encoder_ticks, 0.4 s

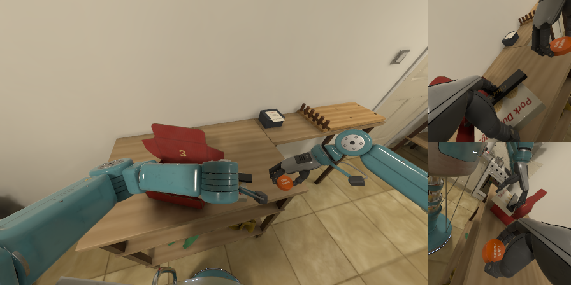R joints 47 56 -45 106 94 -73 -48, 415 -219 136, 0 0 -100, 9 100 0, 48, tips 15 14 124, 20 78 126, 4 77 125. L joints 61 11 -77 123 25 -116 87, 371 -7 160, 0 1 -100, -100 0 0, 90, tips 15 3 124, 21 -103 125, 4 -101 126. Torso joints 381. Base. Camera 126 6 582, 72 6 -69, 8 -100 0
2583,2680,1532,3257,3118,1213,1501,48,15,14,124,20,78,126,4,77,125,2748,2170,1174,3450,2327,733,3037,90,15,3,124,21,-103,125,4,-101,126,381,0,0,2048

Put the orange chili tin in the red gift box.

2583,2680,1532,3258,3118,1212,1501,34,17,35,121,20,64,123,4,70,124,2748,2170,1175,3451,2328,731,3037,75,16,-20,125,20,-90,128,4,-92,126,381,-25,99,2010
